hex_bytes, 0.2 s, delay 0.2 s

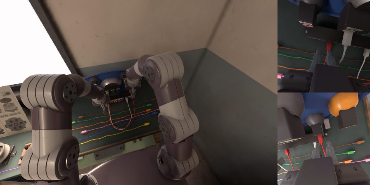R -46 562 520, -8 94 34, 97 1 22, 19. L -237 616 433, -10 94 33, 95 0 30, 19. Base. Camera 686, 0 75 66, 100 0 0

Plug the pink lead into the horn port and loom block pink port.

76C93C8277447FAA0FBCF7787087E68C98075CEBCF800800800
